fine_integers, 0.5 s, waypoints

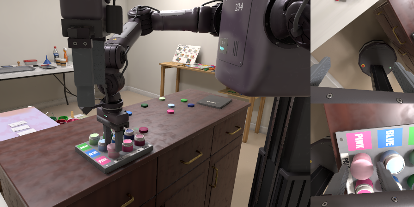R 454 -78 61, 0 0 -100, 64 -77 0, 49. L 450 246 342, 0 0 -100, 0 -100 0, 110. Base. Camera 392 587 429, -10 -94 -32, -99 10 3
45359,-7849,6123,-29503,-10695,-21,4890,45019,24568,34167,31414,4,-27,11000,0,0,0

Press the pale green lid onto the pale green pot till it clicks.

44656,-9590,9441,-29513,-10698,-7,5988,45024,24609,34157,31409,2,-26,11000,0,13,-4
